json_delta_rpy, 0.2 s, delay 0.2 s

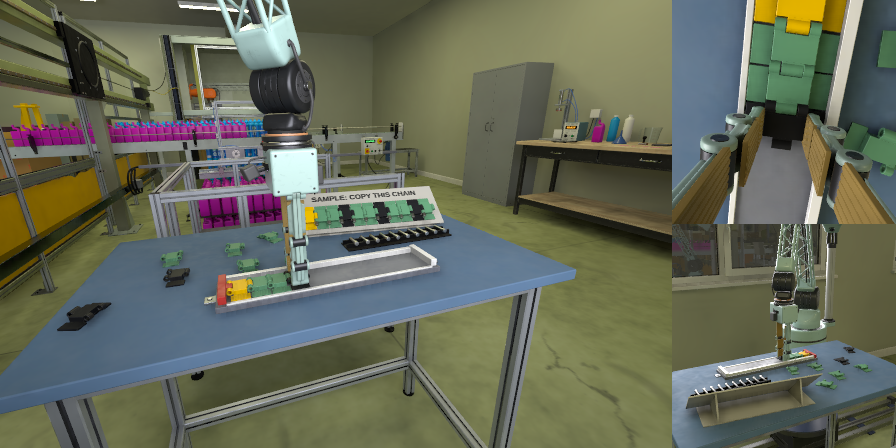R 432 -402 42, 0 0 -100, 100 0 0, 41. Camera -152 -304 324, 91 -29 -31, -31 -95 -3

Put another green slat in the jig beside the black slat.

{"arm": {"grip": 0.30}}
